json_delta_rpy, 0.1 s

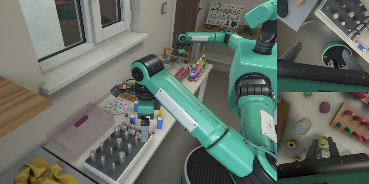R 514 -493 66, 0 1 -100, -48 88 1, 27. L 420 555 315, 1 2 -100, 35 -94 -1, 110. Base. Camera 255 1016 783, 31 -77 -56, -93 -38 0

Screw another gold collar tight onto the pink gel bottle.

{"right": {"position": {"x": -10.6, "y": 3.1, "z": 18.1}, "rotation": {"roll": 0.0, "pitch": -0.1, "yaw": 7.7}, "grip": 0.01}}
